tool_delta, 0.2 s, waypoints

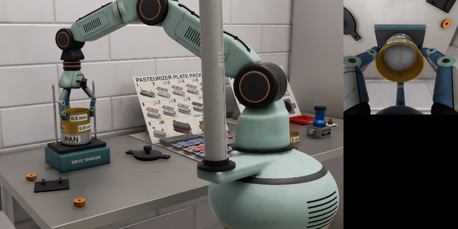R -336 280 1419, 0 100 0, -100 0 -10, 94, tips 0 -57 147, 45 27 146, -49 27 146. Base. Camera 460, 0 20 98, 100 0 0

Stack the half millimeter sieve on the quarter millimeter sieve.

R500500498500500501508t500495500i504502500m496502500 B500500500
